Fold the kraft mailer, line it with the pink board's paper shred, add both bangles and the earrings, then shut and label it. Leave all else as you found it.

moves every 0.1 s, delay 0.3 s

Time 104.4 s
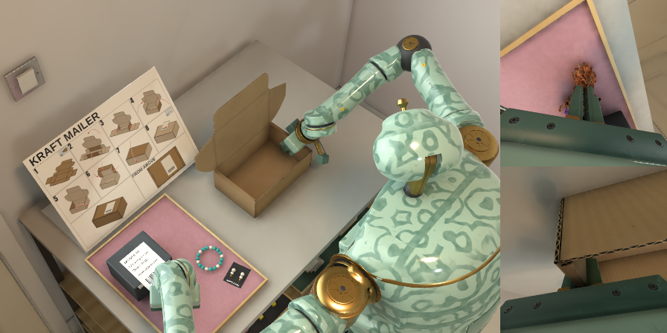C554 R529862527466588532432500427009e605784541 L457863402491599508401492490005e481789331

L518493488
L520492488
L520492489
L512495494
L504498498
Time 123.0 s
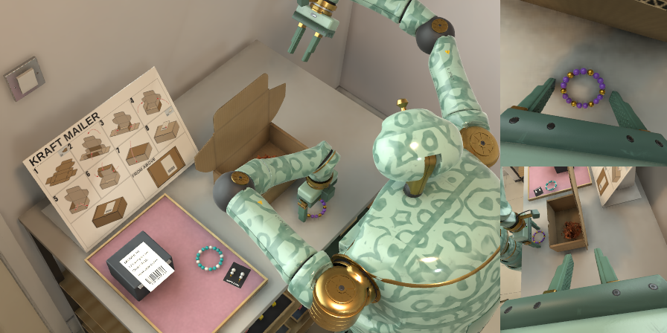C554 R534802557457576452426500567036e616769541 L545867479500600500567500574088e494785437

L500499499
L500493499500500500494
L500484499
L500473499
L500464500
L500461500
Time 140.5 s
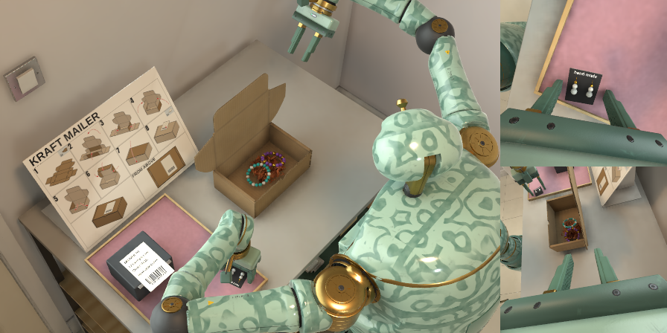C554 R534802557457576452426500567036e615769541 L494865429500600500411500546070e466788366

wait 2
L500501500
L500500500500500500495
L500494500
L500485500
L501474499
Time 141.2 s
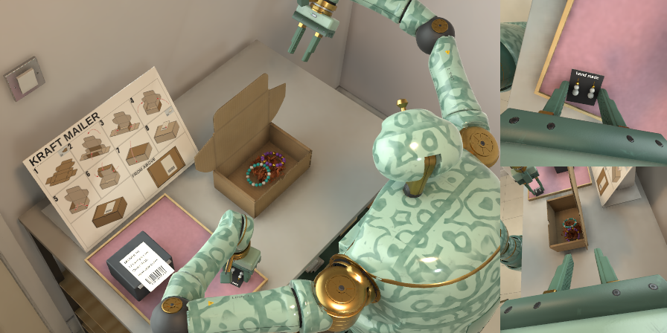C554 R534802557457576452426500567036e616769541 L494865429500600500411500546050e467788365

L501466499e502481496
L500464500
L500464500
L500463500
L501466499
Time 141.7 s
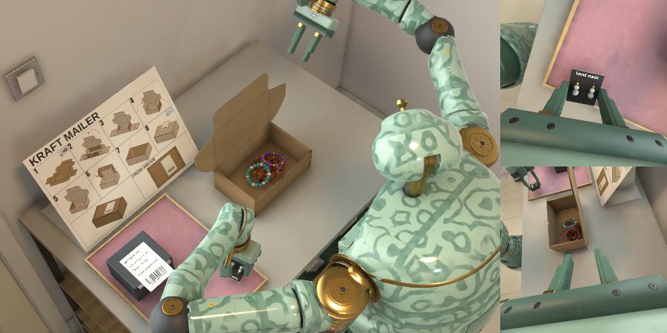C554 R534802557457576452426500567036e616769541 L494853429500600501411500546050e467781363

L501479500
L500493500
hold
hold
L506500520500509500500
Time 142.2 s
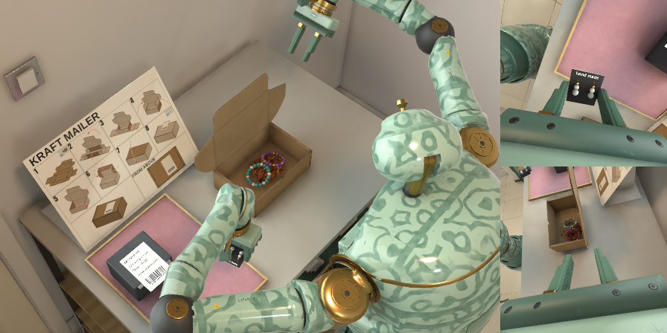C554 R534802557457576452426500567036e616769541 L494838429500600500411500546050e468775361

L511500541500519500500
L512500550500523500500
L512500549501522500500
L513500548501522500500
L513500548501523500500
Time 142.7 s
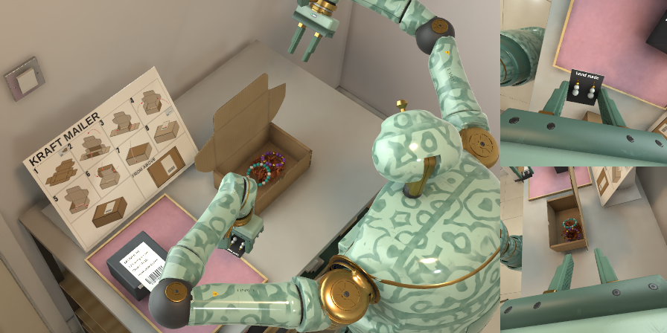C554 R534802557457576452426500567036e616769541 L496838440500600499421501562050e467772378

L512500549501523500500
L512499549501522500500
L513499548501522500500
L513500548501523500500
L512500549501523500500
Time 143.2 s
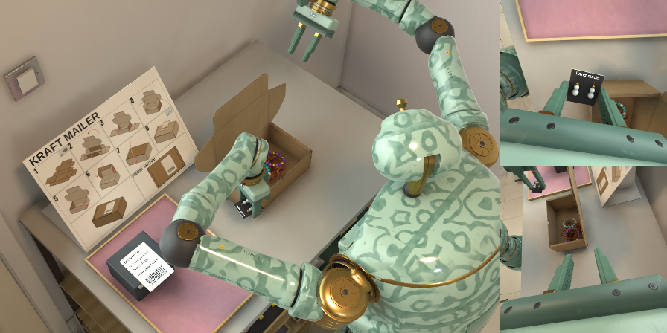C554 R534802557457576452426500567036e616769541 L503838467500600499454501589050e473771406

L512500549501523500500
L512500548501523500500
L512501547502522500500
L510507541502519500500
L508516532501515501500
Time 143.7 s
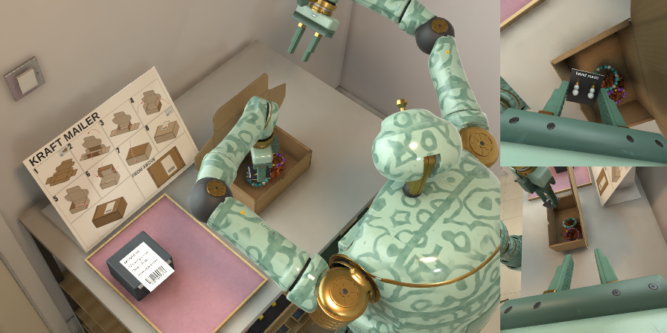C554 R534802557457576452426500567036e616769541 L509838494501600499495501600050e488772429

L504530518501508501500
L501540506
L500537500
L500527499
L500514499
